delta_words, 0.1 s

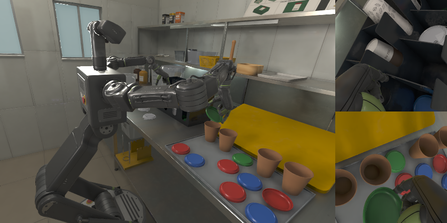R 246 303 793, -46 85 24, 75 52 -42, 64, tips 16 -6 124, 15 100 125, 6 44 66, -10 41 59, -22 41 54. L -14 319 1399, 3 99 13, -99 2 11, 71, tips 15 12 123, 15 -105 124, 6 -44 74, -10 -40 66, -22 -40 59. Base. Camera 512, 2 36 93, 100 -6 0

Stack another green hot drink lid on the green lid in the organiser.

R left 11 up 15 away 50 tipaway 7 cw 2 tipleft 7 close 15t500507502i500493501m500500500r500500500l500500500 L left 9 up 13 near 19 tipnear 7 ccw 4 tipright 1 close 2t500500500i500499499m500500500r500500500l500501500 B500500500
